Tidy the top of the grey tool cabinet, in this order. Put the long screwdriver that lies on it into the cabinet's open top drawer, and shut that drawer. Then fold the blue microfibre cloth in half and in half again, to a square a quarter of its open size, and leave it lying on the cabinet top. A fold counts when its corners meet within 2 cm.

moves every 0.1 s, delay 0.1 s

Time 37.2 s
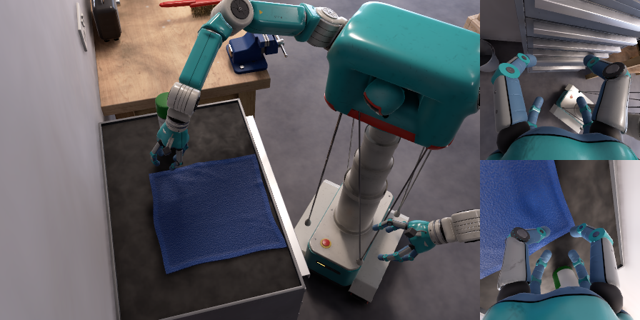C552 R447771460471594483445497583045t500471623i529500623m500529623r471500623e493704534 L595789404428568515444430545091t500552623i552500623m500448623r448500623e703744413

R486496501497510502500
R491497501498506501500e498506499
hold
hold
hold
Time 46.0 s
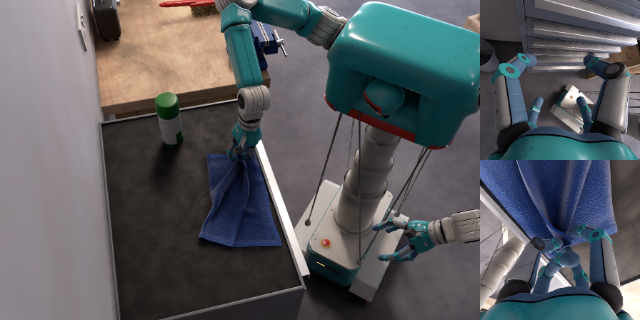C552 R501781473488599493452500588002t500497620i528500623m500512622r518500580e496693540 L595789404428568516444430545091t500552623i552500623m500448623r448500623e703744413

R498505512e503494503
R499505510e503494502
R500502506
R500500503
hold
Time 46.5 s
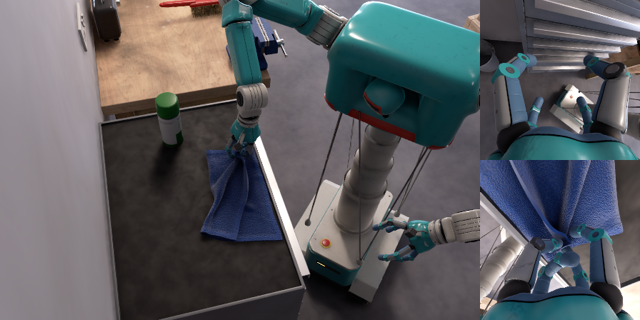C552 R500785479488599493452500588002t500497620i528500623m500512622r518500580e497690542 L595789404428568515444430545091t500552623i552500623m500448623r448500623e703744414

hold
Rt500495500i508500500m500495500
Rt500493500i512500502
Rt500493500i512500502
Rt500491500i512500501m500495500
Rt500489501i512500500m500498500
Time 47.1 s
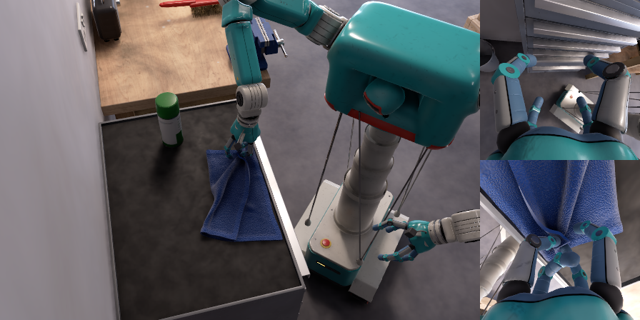C552 R500785479488599493452500588005t500491620i537500625m500509622r518500580e497691542 L595789404428568515444430545091t500552623i552500623m500448623r448500623e702744414

Rt500488502i512500500m500499501
Rt500486502i512500499
Rt500486502i512500499
Rt500486501i512500498
Ri512500498
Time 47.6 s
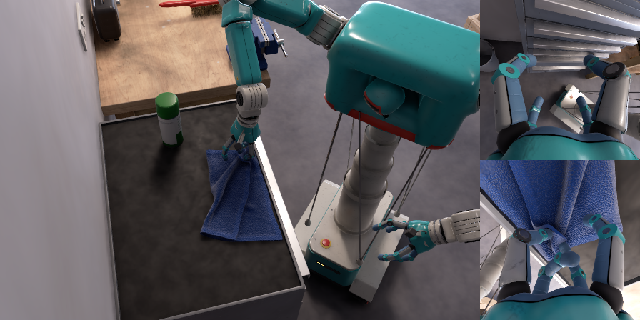C552 R500785479488599493452500588020t500473622i553500625m500507623r518500580e497691542 L595789404428568515444430545091t500552623i552500623m500448623r448500623e702744414

Ri512500497
Ri512500497
Ri512500496
Ri512500496
R501491500i512500495
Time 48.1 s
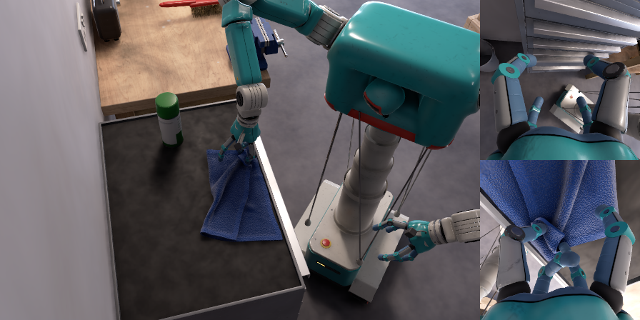C552 R500785479488599493452500588030t500464623i570500621m500507623r518500580e497691542 L595789404428568515444430545091t500552623i552500623m500448623r448500623e703744414

R501480500i511500494e498500510
R499477493499497500500i511500494e497502507
R497482483499493501500i509500495e500502495
R497489471498489501500e502504483
R496496463498485501500i505500497e503508476
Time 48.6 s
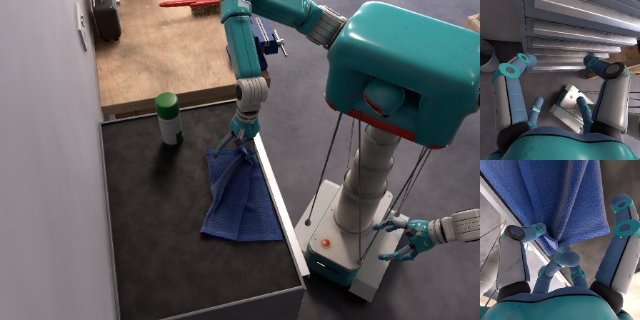C552 R499777475488599491447501585030t500464623i586500614m500507623r518500580e497691543 L595789404428568515444430545091t500552623i552500623m500448623r448500623e703744413

R495499460498484501500i504500497e503511472
R496499469498487501500i504500497e503509478
R498498486i503500498e501504491
hold
Ri503500498
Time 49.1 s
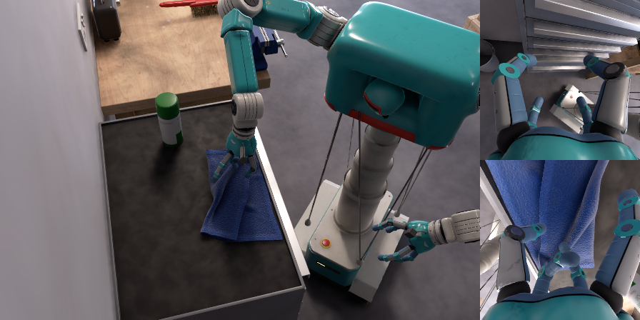C552 R497776458489598486430502571030t500464623i591500611m500507623r518500580e498695532 L595789404428568515444430545091t500552623i552500623m500448623r448500623e703744414

Ri503500498
Ri503500498
R501498505i503500498
R503498516i503500498
R504499527i503500498
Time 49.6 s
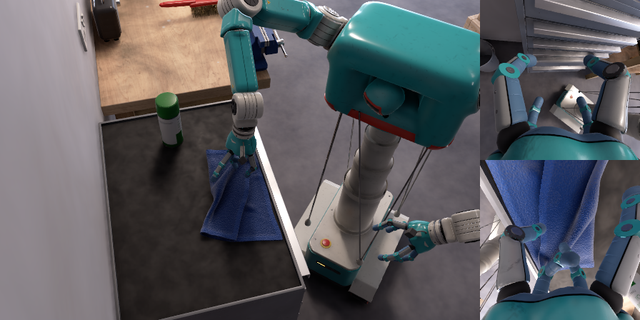C552 R497776459489598486430503571030t500464623i595500609m500507623r518500580e498694533 L595789404428568516444430545091t500552623i552500623m500448623r448500623e703744414

R504499533i503500498
R504498530500499500500
R503498518500496500500
R501499499499492500500
R497499474498489501500i500500499
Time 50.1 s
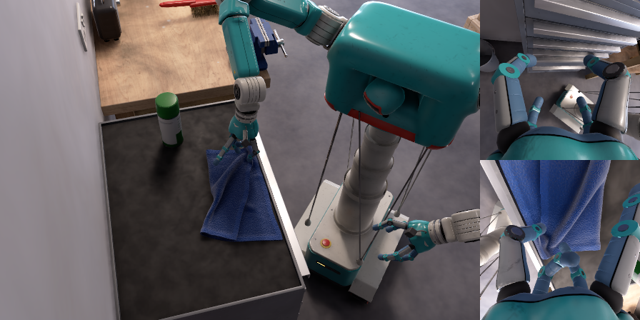C552 R499776472489598485428503569030t500464623i599500606m500507623r518500580e495693545 L595789404428568515444430545091t500552623i552500623m500448623r448500623e702744414

R494499456498488501500e506507465
R493499449498487501500i500500499
R494498450498487501500i501500500
R494498451498487501500
R493498451497486501500
